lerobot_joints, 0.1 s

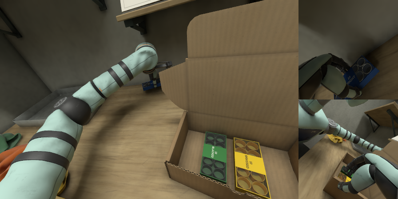R joints 81 77 -15 118 163 -94 12, 435 -146 940, -21 25 -94, 4 97 25, 26, tips 12 20 105, 18 59 105, 3 59 105. L joints 106 64 -59 71 80 -100 95, 778 336 845, 10 7 -99, -82 -56 -12, 44, tips 13 -8 105, 17 -64 105, 3 -65 105. Torso joints 42. Base. Head 31 12. Camera 317 47 1124, 66 50 -57, 46 -86 -23
{"right_j1.pos": 80.5, "right_j2.pos": 77.0, "right_j3.pos": -14.7, "right_j4.pos": 117.9, "right_j5.pos": 162.7, "right_j6.pos": -93.8, "right_j7.pos": 12.3, "right_grip.pos": 32, "right_thumb_x.pos": 12.3, "right_thumb_y.pos": 20.1, "right_thumb_z.pos": 104.7, "right_index_x.pos": 18.1, "right_index_y.pos": 58.9, "right_index_z.pos": 105.3, "right_middle_x.pos": 3.2, "right_middle_y.pos": 58.5, "right_middle_z.pos": 105.3, "left_j1.pos": 105.6, "left_j2.pos": 63.6, "left_j3.pos": -59.2, "left_j4.pos": 71.2, "left_j5.pos": 80.3, "left_j6.pos": -100.2, "left_j7.pos": 95.4, "left_grip.pos": 55, "left_thumb_x.pos": 13.0, "left_thumb_y.pos": -7.6, "left_thumb_z.pos": 104.7, "left_index_x.pos": 17.3, "left_index_y.pos": -64.4, "left_index_z.pos": 105.2, "left_middle_x.pos": 3.0, "left_middle_y.pos": -64.7, "left_middle_z.pos": 105.4, "t1.pos": 42.3, "forward.pos": 0.0, "left.pos": 0.0, "turn_left.pos": 0.0, "pan.pos": 30.5, "tilt.pos": 12.4}

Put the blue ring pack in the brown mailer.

{"right_j1.pos": 80.5, "right_j2.pos": 77.0, "right_j3.pos": -14.7, "right_j4.pos": 117.9, "right_j5.pos": 162.6, "right_j6.pos": -93.7, "right_j7.pos": 12.3, "right_grip.pos": 32, "right_thumb_x.pos": 12.5, "right_thumb_y.pos": 19.7, "right_thumb_z.pos": 104.4, "right_index_x.pos": 18.1, "right_index_y.pos": 59.3, "right_index_z.pos": 105.4, "right_middle_x.pos": 3.1, "right_middle_y.pos": 59.3, "right_middle_z.pos": 105.0, "left_j1.pos": 104.4, "left_j2.pos": 71.3, "left_j3.pos": -57.0, "left_j4.pos": 83.9, "left_j5.pos": 85.8, "left_j6.pos": -101.7, "left_j7.pos": 94.2, "left_grip.pos": 37, "left_thumb_x.pos": 15.3, "left_thumb_y.pos": -38.2, "left_thumb_z.pos": 98.5, "left_index_x.pos": 16.9, "left_index_y.pos": -46.3, "left_index_z.pos": 101.2, "left_middle_x.pos": 3.3, "left_middle_y.pos": -54.5, "left_middle_z.pos": 103.0, "t1.pos": 42.5, "forward.pos": -0.1, "left.pos": -0.1, "turn_left.pos": 0.0, "pan.pos": 30.5, "tilt.pos": 12.4}
